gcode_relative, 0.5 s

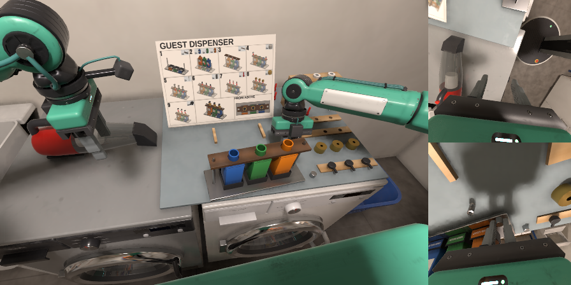R 476 -330 45, -39 6 -92, -16 -99 1, 17. L 443 158 251, 0 0 -100, -100 -3 0, 54. Base. Camera 131 -16 567, 64 -13 -76, -20 -98 0

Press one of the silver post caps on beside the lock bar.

T1 G91 G1 X19.9 Y-3.4 Z42.5 A0.0 B0.0 C0.0 S8.1
